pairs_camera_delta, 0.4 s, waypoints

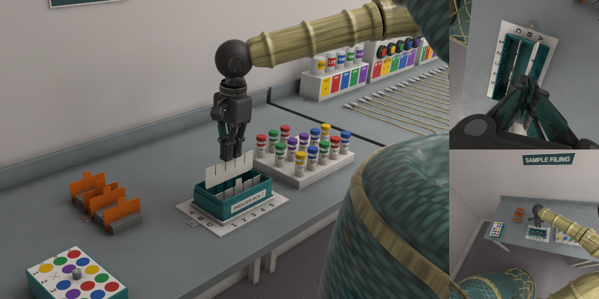R 15 6 1179, -3 90 44, -68 -34 65, 1. Base. Camera 669, 3 -90 -44

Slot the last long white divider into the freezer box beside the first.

position x=-1 y=+28 z=+14 rotation rx=+0.7 ry=+0.1 rz=+0.0 grip=-1 | base forward=+0 left=+0 turn_left=+0.0
